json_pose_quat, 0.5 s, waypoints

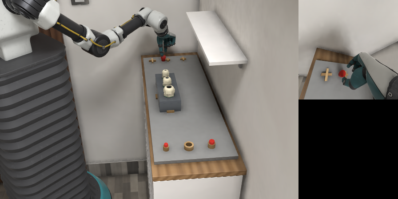R 647 -164 66, 0 -1 -100, 92 40 0, 21, tips 14 21 124, 16 72 125, 6 43 74, -10 40 66, -21 39 60. Base. Camera -474 -1275 796, 57 62 -54, 72 -69 -3
{"arm": {"position": [0.647, -0.164, 0.066], "rotation": [0.003, 0.547, 0.837, -0.002], "gripper": 0.021, "thumb": [0.014, 0.021, 0.124], "index": [0.016, 0.072, 0.125], "middle": [0.006, 0.043, 0.074], "ring": [-0.010, 0.040, 0.066], "little": [-0.021, 0.039, 0.060]}, "base": [0.000, 0.000, 0.000]}

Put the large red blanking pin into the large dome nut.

{"arm": {"position": [0.645, -0.163, 0.041], "gripper": 0.022, "index": [0.015, 0.072, 0.125], "middle": [0.006, 0.043, 0.073], "little": [-0.021, 0.039, 0.059]}}
